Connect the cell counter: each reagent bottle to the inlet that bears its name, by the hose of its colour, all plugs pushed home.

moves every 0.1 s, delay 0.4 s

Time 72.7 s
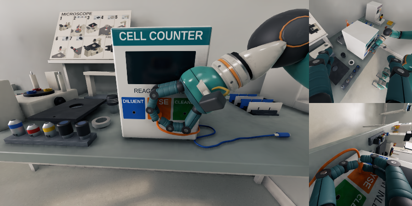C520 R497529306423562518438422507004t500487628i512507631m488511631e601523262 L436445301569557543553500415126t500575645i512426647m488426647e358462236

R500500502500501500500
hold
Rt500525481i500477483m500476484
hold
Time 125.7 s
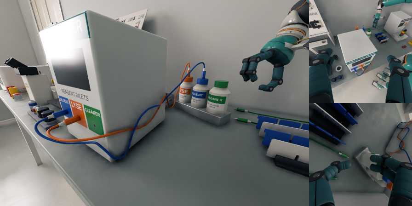C520 R577518333454587484413452489040t500471629i512528631m488528631e614443271 L439445298570557543553500415126t500575645i512426647m488426647e361461232

R499529502510487486500e497507506
R498524502508490490500e499508504
R499517501506493494500
R500509500503496497500
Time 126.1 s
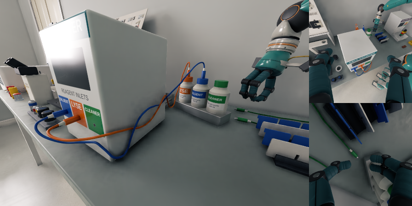C520 R579531333479598496412479457040t500471629i512528631m488528631e613440271 L439445298569557543553500415126t500575645i512426647m488426647e360461232

R500503500
hold
hold
Rt500501500i500499500m500499500
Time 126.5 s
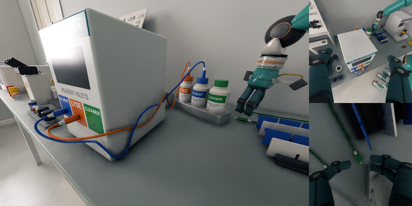C520 R578541334493600506419498441040t500471629i512528631m488528631e612443273 L439444298569557543553500415126t500575645i512426647m488426647e361461232

R501502501501499499500
R502503502
R502504502500499500500
R502505502
R501505501500499500500
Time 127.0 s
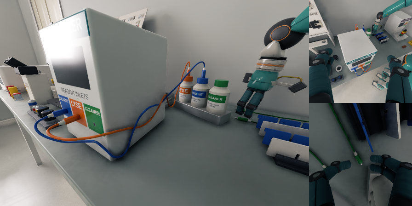C520 R578541334494600507420499440039t500471629i512528631m488528631e612443273 L439444298569557543553500415126t500575645i512426647m488426647e361461232

R500505501
R500505501
R500505500
R500505500
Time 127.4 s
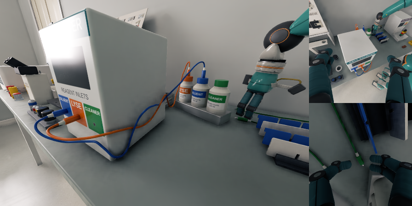C520 R579543335494600507421500439038t500472629i512527631m488527631e612444274 L439444298569557543553500415126t500575645i512426647m488426647e361461232

R501506500
R501505500
R500505500
R500504500
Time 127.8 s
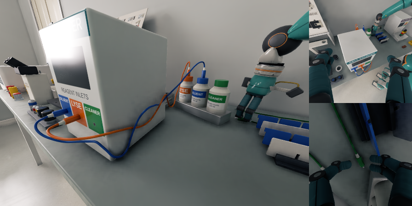C520 R579545335494600508421500439038t500472629i512527631m488527631e611445275 L439444298569557543553500415126t500575645i512426647m488426647e361461232

R500503500
R500503500
R500503500
R500503500
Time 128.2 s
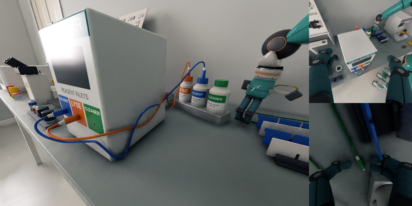C520 R579548335494600508421500439038t500472629i512527631m488527631e611446275 L439444298569557543553500415126t500575645i512426647m488426647e361461232

R500503500
R500503500
R500500500
hold
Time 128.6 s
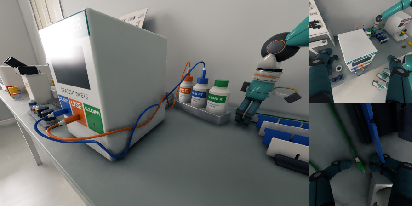C520 R579549335494600508421500439038t500472629i512527631m488527631e611447276 L439444298569557543553500415126t500575645i512426647m488426647e361461232

hold
hold
hold
hold
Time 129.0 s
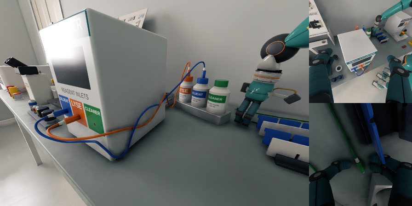C520 R579549335494600508421500439038t500472629i512527630m488527631e611447276 L439444298569557543553500415126t500575645i512426647m488426647e361461232

Rt500503500i500497500m500497500
Rt500504500i500495500m500495500
Rt500504500m500495500
Rt500503500i500495500m500495500
Rt500503500i500495500m500495500
Ri500495500m500495500
Rt500503500i500495500m500495500
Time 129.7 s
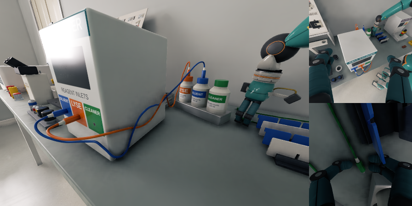C520 R579549335494600508421500439032t500475629i512524630m488524631e611447276 L439444298570557543553500415126t500575645i512426647m488426647e361461232

Rt500503500i500495500m500495500
Rt500504500i500495500m500495500
Rt500504500i500495500m500495500
Rt500504500i500495500m500495500
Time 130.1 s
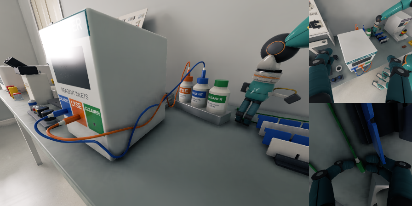C520 R579549335494600508421500439024t500478629i512518630m488518631e611447276 L439444298569557543553500415126t500575645i512426647m488426647e361461232

Rt500501500i500495500m500495500
Rt500499500i500495500m500501500
Ri500495500
Ri500495500
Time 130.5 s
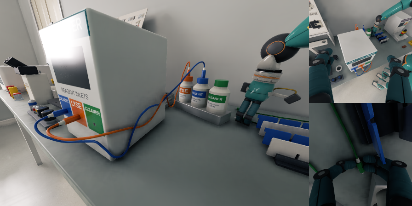C520 R579549335494600508421500439014t500482630i512513630m488513631e611447276 L439444298569557543553500415126t500575645i512426647m488426647e361461232

Rt500505498i500498499m500496498
Rt500516491i500491494m500486493
Rt500524484i500485488m500479488
Rt500526481i500481486m500478486
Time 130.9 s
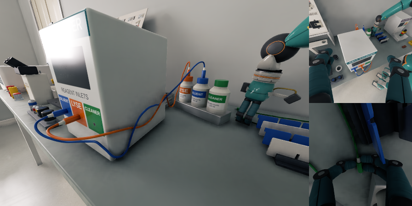C520 R579549335494600508421500439012t500481630i512507630m488513631e611447276 L439444298569557543553500415126t500575645i512426647m488426647e361461232

R500496500
R500491500i500480486m500477485
R499486500t500524480
R500483499t500525480i500479485m500476484
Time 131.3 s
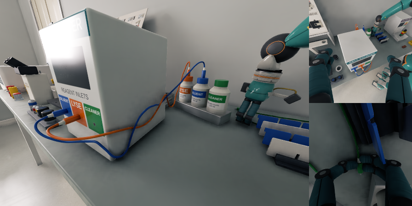C520 R579549335494600508421500439005t500486628i512506630m488510630e611447276 L439444298569557543553500415126t500575645i512426647m488426647e361461232

R500481500
R500482500
R500488500
hold
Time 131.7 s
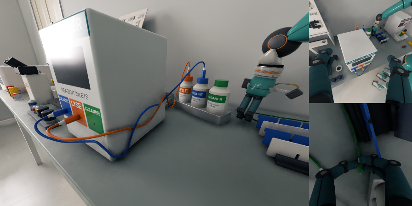C520 R579545335494600508421500439004t500487629i512506630m488510631e611445275 L439444298570557543553500415126t500575645i512426647m488426647e361461232

hold
hold
R500492500500496498500
R500484501501491496500
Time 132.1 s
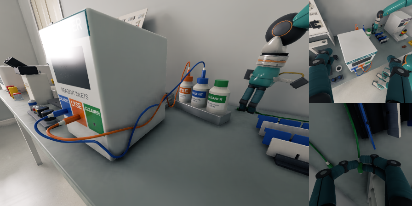C520 R579539335495600508421500439004t500487629i512506630m488510631e613442273 L439444298570557543553500415126t500575645i512426647m488426647e361461232

R500479502501485495500i500478484m500475483
R500479502501480493500
R501480502503477491500
R501481502504476490500t500526479
R500482502505476489500e497485495
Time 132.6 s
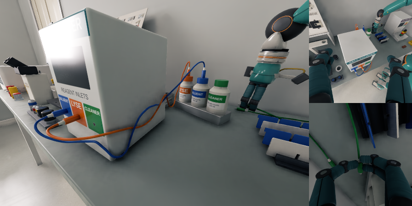C520 R579535335497600508425503434004t500487629i512506630m488510631e612441272 L439444298570557543553500415126t500575645i512426647m488426647e361461232

R500483501505476488500
R499484500506476487500
R499485500508477487500
R499485500509478487500
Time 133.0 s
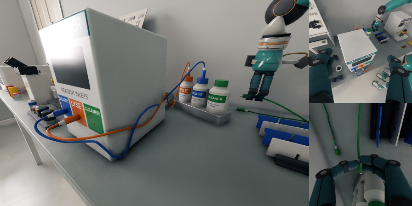C520 R580526336507599514456515412004t500487630i512506631m488510632e612435270 L439444298570557543553500415126t500575645i512426647m488426647e361461232

R498485499509479486500e508498490
R497485499510480485500e508500491
R497486499511481484500
R496485499512482483500
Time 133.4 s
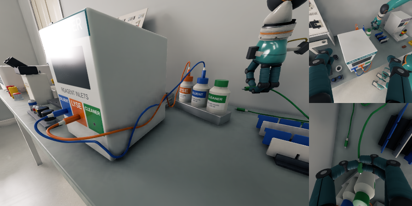C520 R580520337517595526489528405004t500487630i512506631m488510632e612431267 L439444298570557543553500415126t500575645i512426647m488426647e361461232

R494486498512483482500
R493486499512485481500e503504501
R492486499512486480500e498505506
R490487499512488479500e489500512
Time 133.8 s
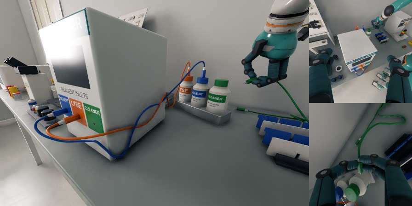C520 R579513337525585547525541412004t500487630i512506631m488510632e615430264 L439444298570557543553500415126t500575645i512426647m488426647e361461232

R486487499513490478500e480497519
R484487500512493476500
R482488502511495475500
R479491503510497474500
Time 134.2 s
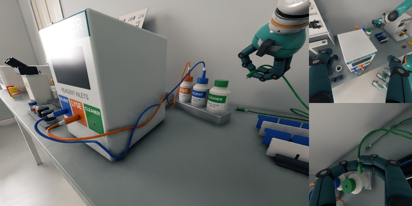C520 R577506337532566568556544430004t500487630i512506631m488510632e615431264 L439444298569557543553500415126t500575645i512426647m488426647e361461232

R476493504509499474500e445500535
R475496507507499477500e443500529
R476498509505499480500
R481501510503499484500
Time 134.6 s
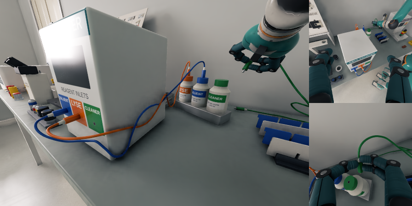C520 R569499337542536583580529447004t500487630i512506631m488510632e598430278 L439444298569557543553500415126t500575645i512426647m488426647e361461232

R486502509502498489500
R493502505
R498501501500499499500
R500500500
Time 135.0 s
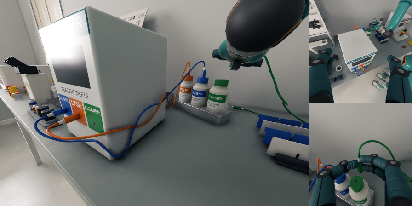C520 R560497340548515586586509450004t500487630i512506631m488510632e581431287 L439444298569558543553500415126t500575645i512426647m488426647e361461232

hold
hold
hold
hold
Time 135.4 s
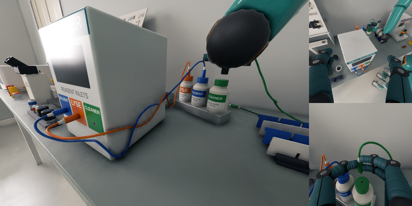C520 R557498343547508588588501452004t500487630i512506631m488510632e575433290 L439444298569557543553500415126t500575645i512426647m488426647e361461232

R500501499
R500503499499500499500
R500505499
R500505499
R500505499
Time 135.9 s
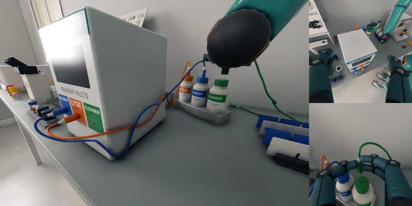C520 R557498343547509588588501452004t500487630i512506631m488510632e575433289 L439444298569557543553500415126t500575645i512426647m488426647e361461232

R500505500
R500505500
R500505500
R500505499
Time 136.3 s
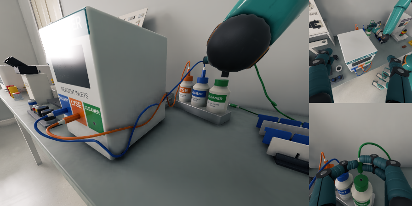C520 R557500342547509588588500452004t500487630i512506631m488510632e574434290 L439444298570557543553500415126t500575645i512426647m488426647e361461232

R500505499
R500505500
R500505500
R500505500
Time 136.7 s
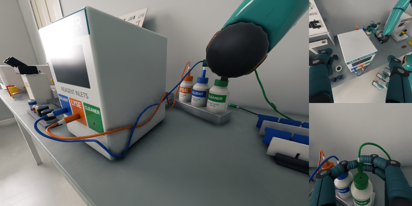C520 R557502342547509588588500452004t500487630i512506631m488510632e574436291 L439444298569557543553500415126t500575645i512426647m488426647e361461232

R500505500
R500504500
R500504500
R500505500
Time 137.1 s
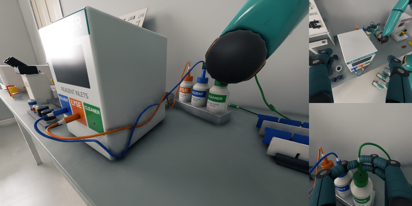C520 R557504342547509588588500452004t500487630i512506631m488510632e573437292 L439444298569557543553500415126t500575645i512426647m488426647e361461232

R500505500
R500507500
R500508500
R500509499
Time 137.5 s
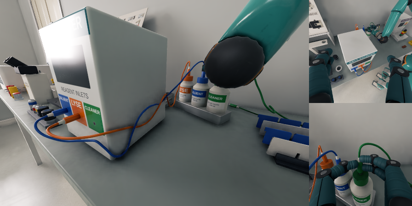C520 R557505342548508588588500452004t500487630i512506631m488510632e573439292 L439444298570557543553500415126t500575645i512426647m488426647e361461232

R500510499
R500512500
R500513500
R500514499t500526478i500477483m500475482
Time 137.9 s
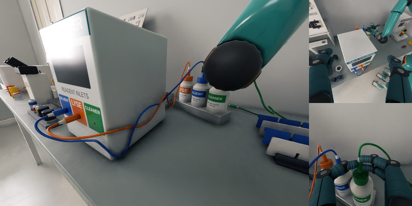C520 R557506342548508588588501452004t500487630i512506631m488510632e573440293 L439444298570557543553500415126t500575645i512426647m488426647e361461233

R500515500
R500513500
R500515500
R500517500
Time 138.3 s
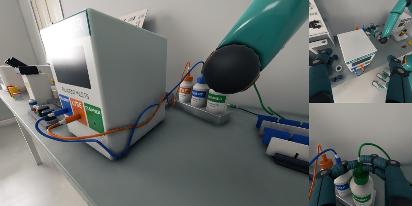C519 R557507342548508588588501452004t500487630i512506631m488510632e572441293 L439444298570557543553500415126t500575645i512426647m488426647e361461233

R501501502499500500500
R501501501498499500500 L501501503
hold
hold
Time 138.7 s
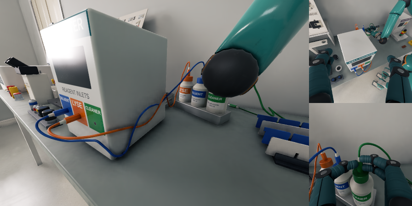C519 R556508342548507588588501452004t500487630i512506631m488510632e572442294 L439444298570557543553500415126t500575645i512426647m488426647e361461233

hold
hold
R500500500498500500500
R500499500
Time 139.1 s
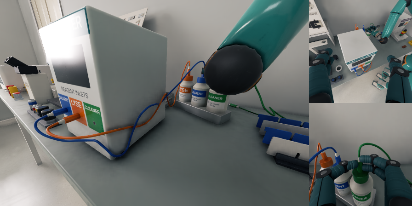C520 R556507342547508588588501453004t500487630i512506631m488510632e572441293 L439444298570557543553500415126t500575645i512426647m488426647e361461232

hold
hold
hold
hold
hold
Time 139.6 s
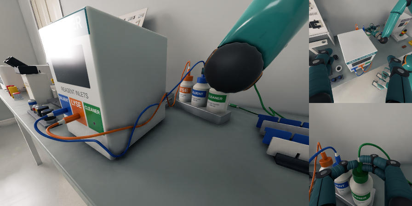C520 R556507342547509588588500453004t500487630i512506631m488510632e573441293 L439444298569557543553500415126t500575645i512426647m488426647e361461232

Rt500524480i500480485m500477484
R499499499t500513490i500493493m500490492
R499498498t500498498i500508498m500505497
R498497497500500501500t500492501i500514500m500510499
R496493493499500503500t500490501i500515500m500511499
R494490490497501506500t500492501i500510501
R495482490494502511500t500497500i500504500m500503500
R496474492492503515500t500499499i500501500m500502500
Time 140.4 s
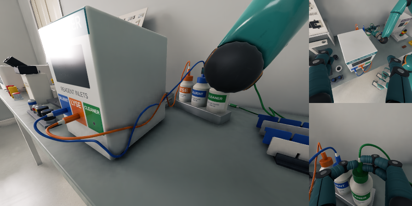C520 R556507341547509588588500453007t500486629i512509630m488512630e573440293 L439444298569557543553500415126t500575645i512426647m488426647e361461232

R500466495490507519500t500499500i500502500
R504462499490511521500
R508462504493515520500i500501500m500501500e523476477
R511466507496519518500e512483484
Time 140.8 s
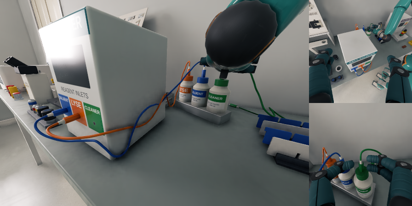C520 R554500338547520586587508450026t500478630i512521631m488521630e576435290 L439444298570557543553500415126t500575645i512426647m488426647e361461232

R513471509499522516500
R515476510501523514500
R516480512503524512500
R517483512505524511500
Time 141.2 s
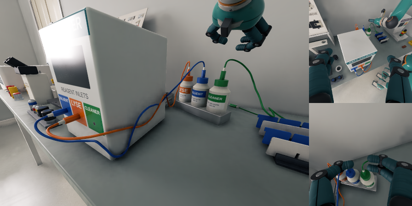C520 R557484338554546570567526431028t500477630i512522631m488522631e589422279 L439444298570557543553500415126t500575645i512426647m488426647e361461232

R517486513506524512500
R516486513506523512500
R515487513505520512500
R513489512504517511500
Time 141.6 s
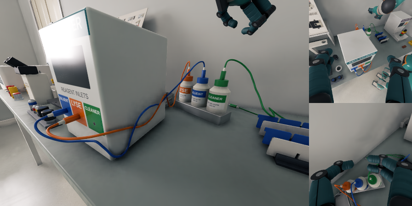C520 R563476342565555553538537415028t500477630i512522631m488522631e589421278 L439444298569557543553500415126t500575645i512426647m488426647e361461232

R511491509503513509500
R508493506502508507500
R504496503
R501499501501501501500
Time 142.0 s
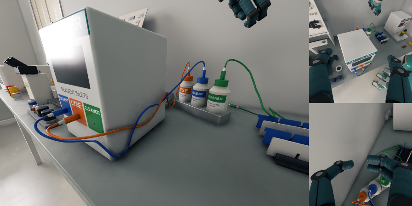C520 R570470347569564535501548412028t500477630i512522631m488522631e588422280 L439444298569557543553500415126t500575645i512426647m488426647e361461232

hold
hold
B504500499
B516501497
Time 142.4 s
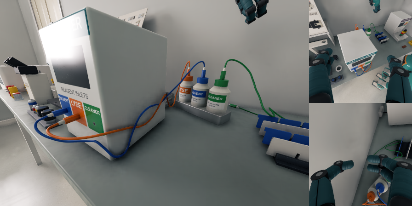C520 R572468350567569530488549414028t500477630i512522631m488522631e588423280 L439444298569557543553500415126t500575645i512426647m488426647e361461232

B528501496
R500503505499500500500 B532501495
B524501496
hold
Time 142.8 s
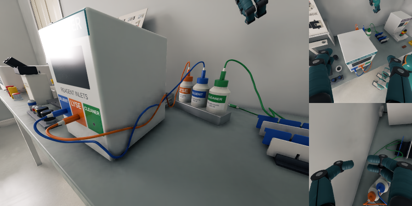C519 R573467350567568530488550414028t500477630i512522631m488522631e588423282 L440444299570557543553500415126t500575645i512426647m488426647e361461235

hold
hold
hold
hold
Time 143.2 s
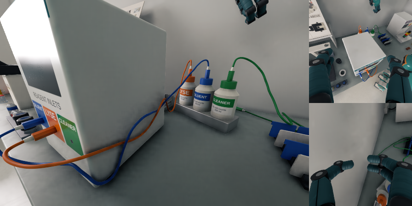C519 R572467352567569529487549414028t500477630i512522631m488522631e587422281 L439444302570558542552499415126t500575645i512426647m488426647e359460236

hold
hold
R507502499501504503500t500498500i500502500m500502500e502498498
R515506501502508506500t500493500i500507500m500507500e505496495
